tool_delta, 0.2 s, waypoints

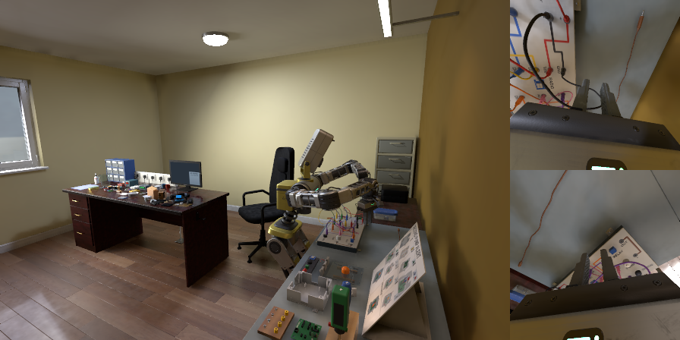R 582 507 1298, 5 99 12, -89 10 -45, 22. L 688 504 1524, 19 97 -17, 78 -25 -58, 22. Base. Camera 671, 0 17 99, 100 2 0

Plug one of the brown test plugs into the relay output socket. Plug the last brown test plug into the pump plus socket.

R544492499500519524500 L532546515502525498500 B500500500
